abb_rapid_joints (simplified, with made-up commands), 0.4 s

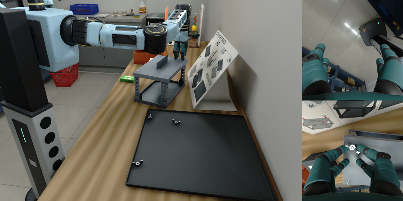R joints 73 72 -59 81 -97 104 -3, 476 -480 1031, -1 0 -100, -98 -17 1, 16, tips 18 -16 131, 19 16 131, -19 16 131, -19 -16 131. L joints 153 74 -116 128 -55 107 -64, 312 270 1173, 0 0 -100, -48 -88 0, 112, tips 19 66 131, 19 -66 131, -19 -66 131, -19 66 131. Torso joints 715. Base. Camera -597 -903 1404, 76 42 -49, 49 -87 0
T_ROB_R: MoveAbsJ [72.7,72.0,-58.9,81.4,-97.5,103.7,-3.0], v10, fine, tool0;
T_ROB_R: g_MoveTo 16.4;
T_ROB_R: Set_thumb [18.4,-16.3,130.6];
T_ROB_R: Set_index [18.6,16.2,131.0];
T_ROB_R: Set_middle [-18.6,15.8,130.7];
T_ROB_R: Set_ring [-18.6,-15.6,130.7];
T_ROB_L: MoveAbsJ [152.9,73.6,-115.9,127.6,-55.3,107.3,-63.6], v10, fine, tool0;
T_ROB_L: g_MoveTo 111.7;
T_ROB_L: Set_thumb [18.6,66.1,131.0];
T_ROB_L: Set_index [18.6,-66.1,131.0];
T_ROB_L: Set_middle [-18.6,-66.1,131.0];
T_ROB_L: Set_ring [-18.6,66.1,131.0];
Set_torso [715.0];
Set_base [0.0,0.0,0.0];

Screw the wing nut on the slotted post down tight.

T_ROB_R: MoveAbsJ [74.3,68.4,-59.2,76.2,-99.7,104.1,48.2], v60, fine, tool0;
T_ROB_R: g_MoveTo 15.8;
T_ROB_R: Set_thumb [18.4,-16.4,131.6];
T_ROB_R: Set_index [18.6,15.3,130.3];
T_ROB_R: Set_middle [-18.6,15.9,130.3];
T_ROB_R: Set_ring [-18.6,-16.3,130.3];
T_ROB_L: MoveAbsJ [153.0,73.6,-115.8,127.5,-55.2,107.4,-63.6], v10, fine, tool0;
Set_torso [714.2];
Set_base [0.0,-0.1,0.0];
